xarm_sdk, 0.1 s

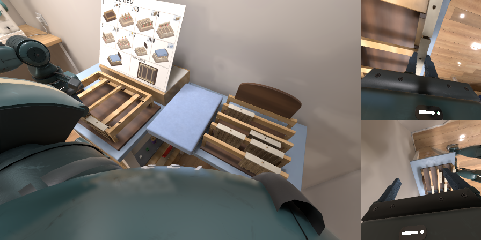R 548 -258 350, 0 0 -100, -100 0 0, 110. L 198 533 91, 0 0 -100, -100 1 0, 20. Base. Head 31 52. Camera 94 39 466, 53 32 -78, 52 -85 0
right.set_servo_cartesian([548.2, -257.8, 349.9, -179.9, -0.3, -89.8])
right.set_gripper_position(850)
left.set_servo_cartesian([197.5, 532.7, 90.6, 180.0, -0.1, -90.8])
left.set_gripper_position(151)
base.move(0.0, 0.0, 0.0)
head.move(31.4, 51.6)

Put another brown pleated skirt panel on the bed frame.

right.set_servo_cartesian([548.2, -257.8, 350.1, -179.9, -0.3, -89.8])
left.set_servo_cartesian([197.4, 532.6, 84.6, 180.4, 0.2, -90.8])
left.set_gripper_position(0)
base.move(0.0, 0.2, 0.0)
